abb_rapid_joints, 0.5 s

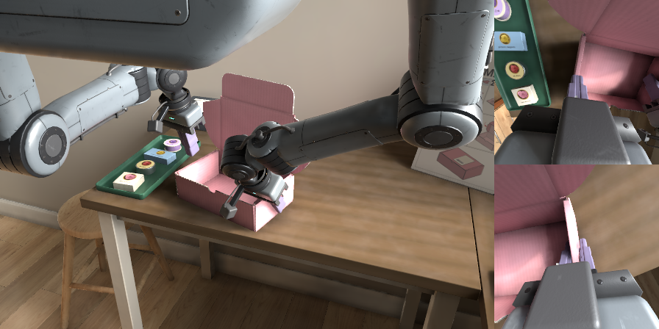R joints 37 12 -95 76 -5 -73 113, 443 -14 749, 57 -16 -81, -28 -96 -1, 14. L joints 2 2 3 95 -40 -79 21, 485 209 830, 26 -8 -96, -28 -96 0, 0. Torso joints 678. Base. Camera -336 -243 1289, 82 31 -48, 35 -94 -1
T_ROB_R: MoveAbsJ [36.9,12.4,-94.7,76.1,-5.3,-72.8,113.0], vmax, fine, tool0;
T_ROB_R: g_MoveTo 14.1;
T_ROB_L: MoveAbsJ [2.1,2.0,2.6,94.5,-39.7,-79.1,21.4], vmax, fine, tool0;
T_ROB_L: g_MoveTo 0.0;
Set_torso [677.8];
Set_base [0.0,0.0,0.0];

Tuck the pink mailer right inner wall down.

T_ROB_R: MoveAbsJ [36.5,10.8,-96.0,72.4,-4.1,-70.7,113.1], vmax, fine, tool0;
T_ROB_R: g_MoveTo 13.3;
T_ROB_L: MoveAbsJ [2.0,2.0,2.8,94.7,-39.9,-79.2,21.3], vmax, fine, tool0;
T_ROB_L: g_MoveTo 0.5;
Set_base [0.1,0.0,0.0];
